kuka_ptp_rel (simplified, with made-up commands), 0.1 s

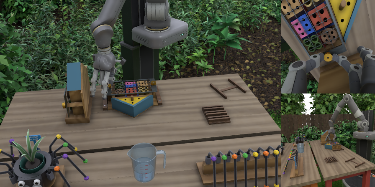R joints 52 27 -28 121 11 42 -41, 174 -438 105, 1 0 -100, 44 -90 0, 21, tips 0 -23 175, 30 95 176, 0 21 177, -30 100 175. Torso joints 763. Base. Camera 1219 -1091 863, -64 53 -56, 65 76 -4

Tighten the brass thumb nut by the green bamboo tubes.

GRIP(5.7)
